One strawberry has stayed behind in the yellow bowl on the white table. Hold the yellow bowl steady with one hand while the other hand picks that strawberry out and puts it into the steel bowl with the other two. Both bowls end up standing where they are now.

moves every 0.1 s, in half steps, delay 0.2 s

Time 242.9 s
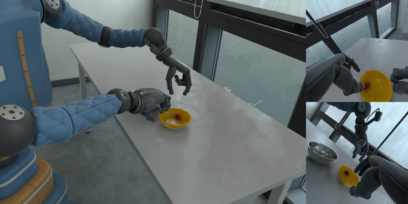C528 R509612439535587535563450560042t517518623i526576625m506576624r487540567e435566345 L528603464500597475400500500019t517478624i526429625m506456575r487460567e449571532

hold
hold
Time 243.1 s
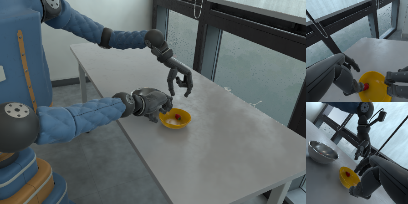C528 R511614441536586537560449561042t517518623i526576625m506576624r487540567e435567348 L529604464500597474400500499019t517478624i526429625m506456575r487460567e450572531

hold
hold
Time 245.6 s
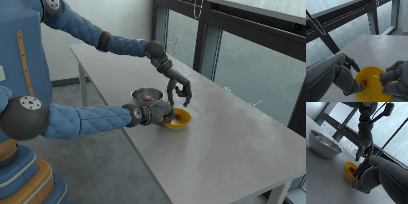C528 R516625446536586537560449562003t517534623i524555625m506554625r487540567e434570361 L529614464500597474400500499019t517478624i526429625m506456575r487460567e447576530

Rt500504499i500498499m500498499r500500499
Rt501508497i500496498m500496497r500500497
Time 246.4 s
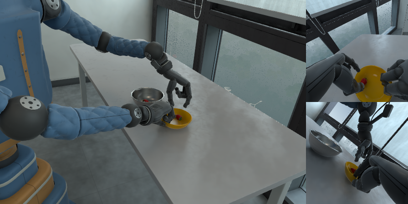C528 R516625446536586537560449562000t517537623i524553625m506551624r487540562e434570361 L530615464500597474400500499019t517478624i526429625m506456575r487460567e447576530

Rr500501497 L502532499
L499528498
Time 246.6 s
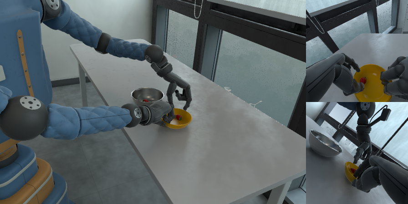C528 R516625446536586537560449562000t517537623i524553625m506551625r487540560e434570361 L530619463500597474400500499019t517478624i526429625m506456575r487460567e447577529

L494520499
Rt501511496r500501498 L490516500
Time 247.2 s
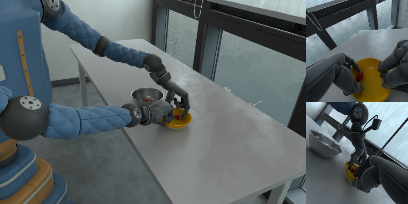C528 R516625446536586537560449562000t517537623i524552625m506551625r487542557e434570361 L529627464500597474400500499019t517478624i526429625m506456575r487460567e445580528

hold
hold
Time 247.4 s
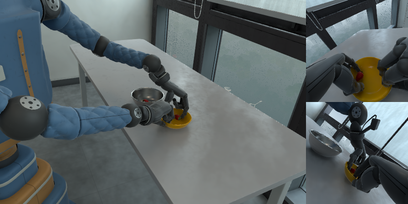C528 R516625446536586537560449562000t517537623i524552625m506551625r487542556e434570361 L528627464500597474400500499019t517478624i526429625m506456575r487460567e444581528

hold
Lt500495500i500504500
hold
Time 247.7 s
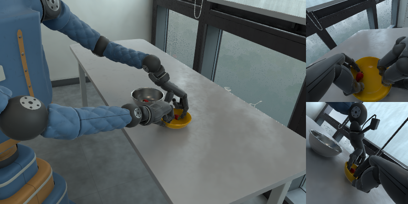C528 R516625446536586537560449562000t517537623i524552625m506551625r487542556e434570361 L528628464500597474400500499019t517478624i526429625m506456575r487460567e444581528

Lt500495500i500504500
Lt500496500i500504500
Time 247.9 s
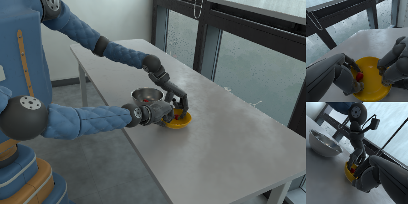C528 R516625446536586537560449562000t517537623i524552625m506551625r487542556e434570361 L528628464500597474400500499018t517477624i526429625m506456575r487460567e444581528

Lt500496500i500504500
Lt500496500i500504500
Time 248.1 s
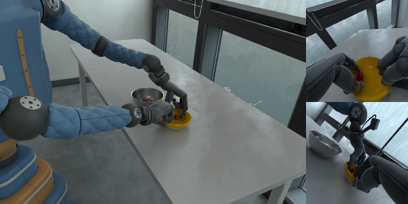C528 R516625446536586537560449562000t517537623i524552625m506551625r487542556e434570361 L528628464500597474400500499013t517473624i525432625m506456575r487460567e444581528

Lt500499499i500502499
Lt500497499i500503499m500500498r500500498
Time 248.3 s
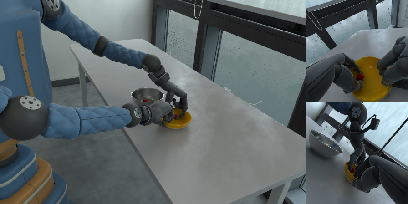C528 R516625446536586537560449562000t517537623i524552625m506551625r487542556e434570361 L528628464500597474400500499011t517472624i525434625m506456575r487460567e444581528

Lt500496499i500505499m500500497r500500497
L497496497m500500497r500500497
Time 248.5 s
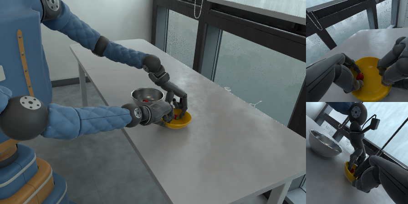C528 R516625446536586537560449562000t517537623i524552625m506551625r487542556e434570361 L528628464500597474400500499010t517472624i525434625m506456575r487460567e444580528

Lm500500497r500500497
L497498497t501496499m500500497
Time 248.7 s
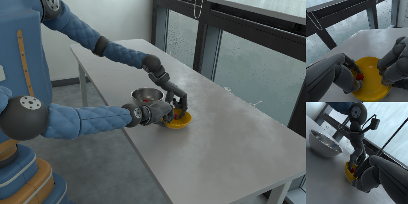C528 R516625446536586537560449562000t517537623i524552625m506551625r487542556e434570361 L528628464500597474400500499009t517471623i525435625m506456573r487460564e444581528

Li500503499r500499498
L497498497
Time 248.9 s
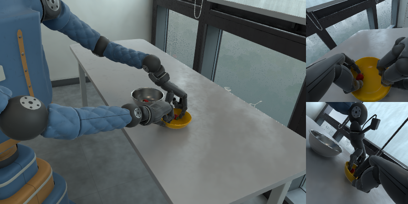C528 R516625446536586537560449562000t517537623i524552625m506551625r487542556e434570361 L528628464500597474400500499009t516471623i525436625m506456571r487460563e444581528

hold
hold
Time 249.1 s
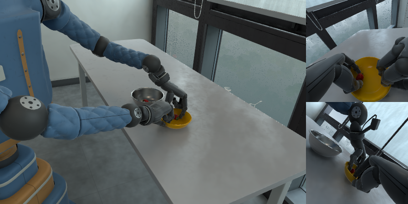C528 R516625446536586537560449562000t517537623i524552625m506551625r487542556e434570361 L528628463500597474400500499009t516471623i525435625m506456569r487459562e444581528

hold
L497492500
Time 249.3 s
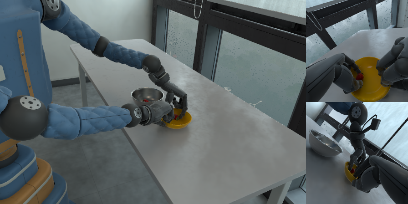C528 R516625446536586537560449562000t517537623i524552625m506551625r487542556e434570361 L528628463500597474400500499009t516470623i525435625m506456569r487459561e444581528

L497482500
L496460501
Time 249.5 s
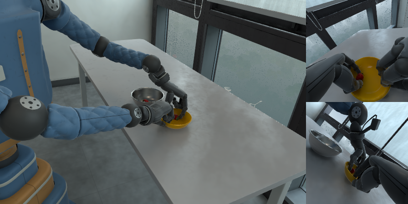C528 R516625446536586537560449562000t517537623i524552625m506551625r487542556e434570361 L528628463500597474400500499009t516470623i525435625m506456569r487459561e444581528

L492442506
L489432512500502500500
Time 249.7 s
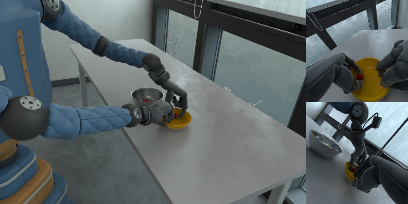C528 R516625446536586537560449562000t517537623i524552625m506551625r487542556e434570361 L528625463500597474400500499009t517470623i525435625m506456569r487459561e444580528

L486432514500506497500
L481446518505516493500
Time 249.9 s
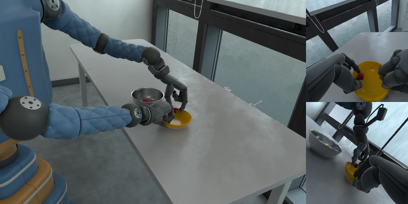C528 R516625446536586537560449562000t517537623i524552625m506551625r487542556e434570361 L527619464500597474400500499009t517470623i525435625m506456569r487459561e445578530

L479464522508524491500
L479478522510528490500
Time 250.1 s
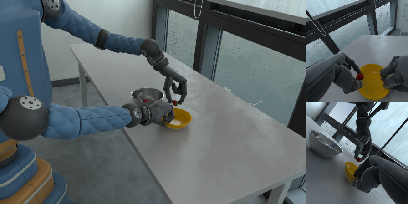C528 R516625446536586537560449562000t517537623i524552625m506551625r487542556e434570361 L525611466501597475400502503009t517470623i525435625m506456569r487459561e445574533

L479486522508532488500
L478488523508534488500
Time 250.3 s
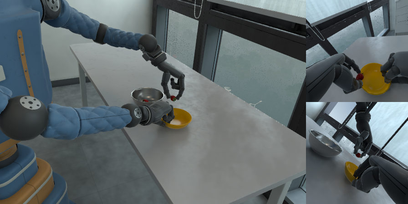C528 R516625446536586537560449562000t517537623i524552625m506551625r487542556e434570361 L524609468502597477401505510009t517470623i525435625m506456569r487459561e443569538

L476490525510534487500e487434534
L476492525510532487500e488432530
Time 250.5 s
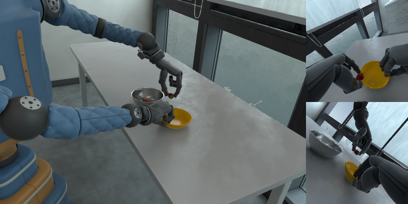C528 R516625446536586537560449562000t517537623i524552625m506551625r487542556e434570361 L521608472505598481404509526009t517470623i525435625m506456569r487459561e441564542

L476494525510532487500e492428525
L476496525510534487500
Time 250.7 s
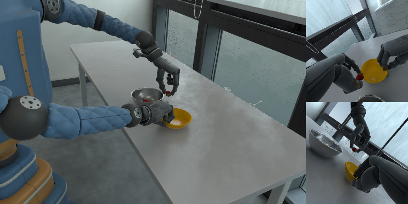C528 R516625446536586537560449562000t517537623i524552625m506551625r487542556e434570361 L519607475507598484409513539009t517470623i525435625m506456569r487459561e439556546

L476498525511534488500
L475500526511532488500
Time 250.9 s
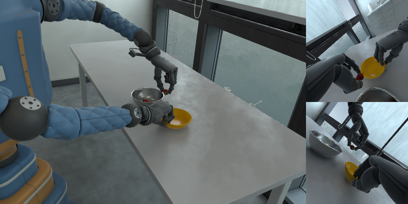C528 R516625446536586537560449562000t517537623i524552625m506551625r487542556e434571361 L517607477511599487415516551009t517470623i525435625m506456569r487459561e438547549

L473500524508532488500
L480498519507526489500
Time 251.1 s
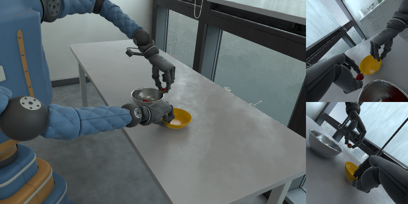C528 R516625446536586537560449562000t517537623i524552625m506551625r487542556e434571361 L515607480514599490423517562009t517470623i525435625m506456569r487459561e438538551

L483498514505518493500
L483498511506516495500e508468491
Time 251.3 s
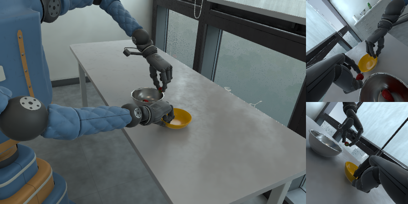C528 R516625446536586537560449562000t517537623i524552625m506551625r487542556e434571361 L513607483517598491432518571009t517470623i525435625m506456569r487459561e439528551

L486498511505516493500e499490498
L485498513506518492500
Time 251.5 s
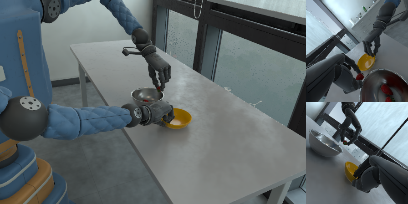C528 R516625446536586537560449562000t517537623i524552625m506551625r487542556e434571361 L511607485519598492437518576009t517470623i525435625m506456569r487459561e440523550

L483498514506520492500
L483498511505522493500
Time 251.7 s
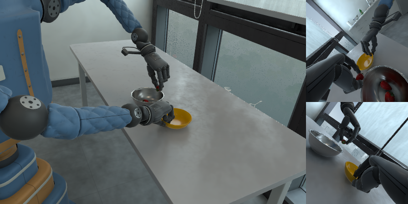C528 R516625446536586537560449561000t517537623i524552625m506551625r487542556e434570361 L511607486520598492441518579009t517470623i525435625m506456569r487459561e440520549

L486498509505518493500
R496496498 L488498507505514493500
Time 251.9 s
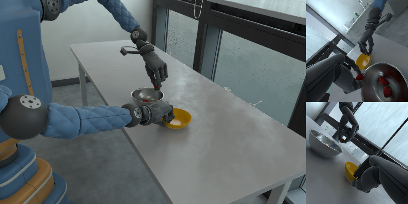C528 R516625446536586537560449562000t517537623i524552625m506551625r487542556e433570361 L509608488523597493449518584009t517470623i525435625m506456569r487459561e437522551

L491496505503508497500
hold
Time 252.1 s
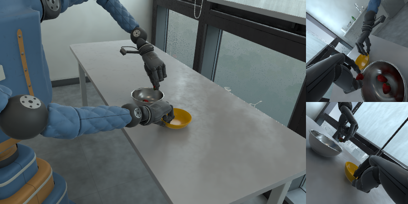C528 R516625446536586537560449562000t517537623i524552625m506551625r487542556e433570361 L508608489525597493455518588009t517470623i525435625m506456569r487459561e435523552

hold
hold
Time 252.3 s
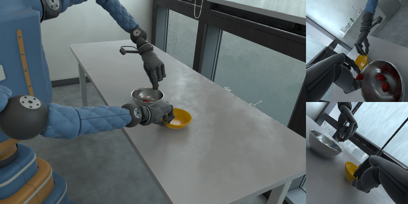C528 R516625446536586537560449562000t517537623i524552625m506551625r487542556e433570361 L507608490526596493457517589009t517470623i525435625m506456569r487459561e434523552

L497508500
L496520498
L493536498
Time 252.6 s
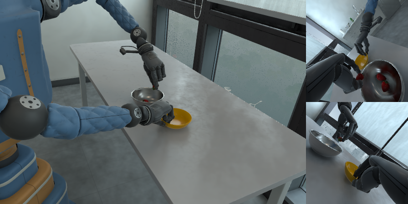C528 R516625446536586537560449562000t517537623i524552625m506551625r487542556e433570361 L507608490525596493457517589009t517470623i525435625m506456569r487459561e434523552

L490548498500502497500
L490550498
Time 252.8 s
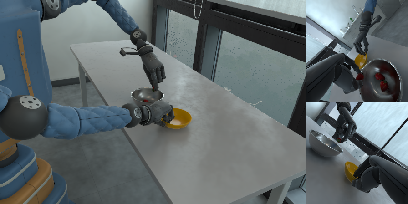C528 R516625446536586537560449562000t517537623i524552625m506551625r487542556e433570361 L507610490525597493457517589009t517470623i525435625m506456569r487459561e435525552

L493544498
L496534498
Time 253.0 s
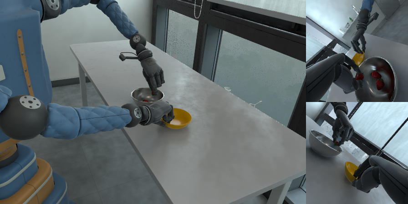C528 R516625446536586537560449562000t517537623i524552625m506551625r487542556e433570361 L506616490526596493458518589009t517470623i525435625m506456569r487459561e436529552

L496526498
L497516500
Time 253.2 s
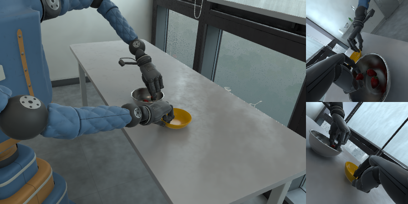C528 R516625446536586537560449562000t517537623i524552625m506551625r487542556e433570361 L506621489526596493458518589009t517470623i525435625m506456569r487459561e436533552

L497506500
L497500500
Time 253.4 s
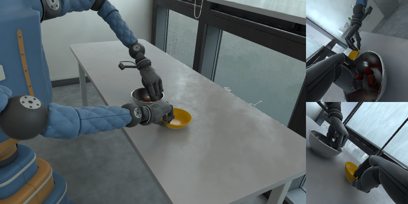C528 R516625446536586537560449562000t517537623i524552625m506551625r487542556e433570361 L506625489526596493458518589009t517470623i525435625m506456569r487459561e437535551

hold
hold
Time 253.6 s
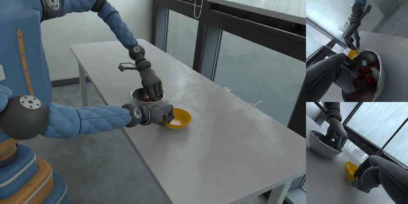C528 R516625446536586537560449562000t517537623i524552625m506551625r487542556e433570361 L506626489526596493458518589009t517470623i525435625m506456569r487459561e437536551

L497498500t502498500
Lt501499500i500501500
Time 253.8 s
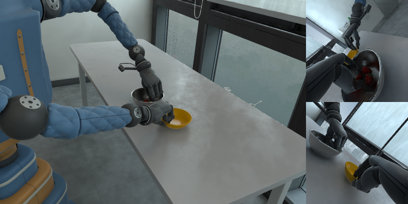C528 R516625446536586537560449562000t517537623i524552625m506551625r487542556e433570361 L506626489526596493458518589009t517470623i525435625m506456569r487459561e437536551

L497498500t500501500i500499500
Lt499501500i500498500
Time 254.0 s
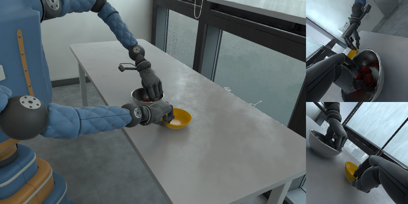C528 R516625446536586537560449562000t517537623i524552625m506551625r487542556e433570361 L506626489526596493458518589009t517471623i525435625m506456569r487459561e437536551

L497490500t499502500i500498500
L497478500t500503500i500497500
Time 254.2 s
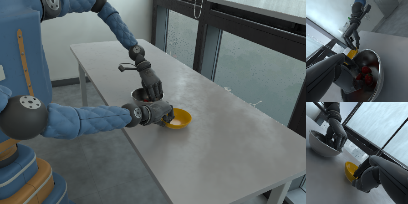C528 R516625446536586537560449562000t517537623i524552625m506551625r487542556e433570361 L506626489526596493458518589010t517472623i525434625m506456569r487459561e437536551

L497454500t500504500m500500503r500501503
L499434498i500498500m500500504r500501504
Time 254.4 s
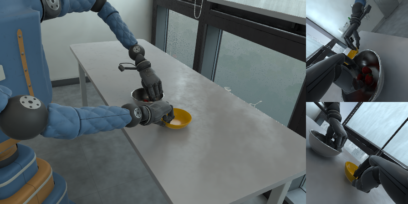C528 R516625446536586537560449562000t517537623i524552625m506551625r487542556e433570361 L506626489526596493458518589011t517472623i525433625m506456569r487459561e437536551

L500420500t500502500m500500504r500501504
L497416500m500500503
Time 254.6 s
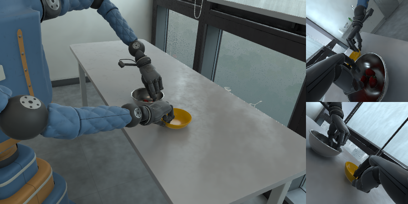C528 R516625446536586537560449562000t517537623i524552625m506551625r487542556e433570361 L506620489526596493458518589015t517475623i525431625m506456571r487459563e436533552

L496434498t500501500r500500502
L499458498
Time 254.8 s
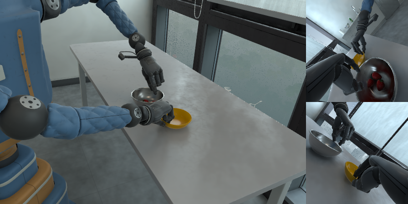C528 R516625446536586537560449562000t517537623i524552625m506551625r487542556e433570361 L506611489527596493458518589016t516476623i526431625m506456573r487460565e435526552

L499480498
hold
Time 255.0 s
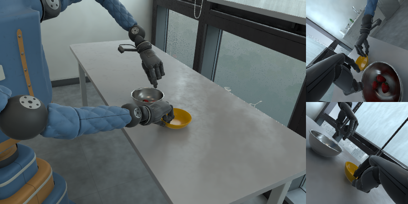C528 R516625446536586537560448562000t517537623i524552625m506551625r487542556e433570361 L506605489526596493458518589017t516476623i526431625m506456575r487460566e433521552

L497496500
hold
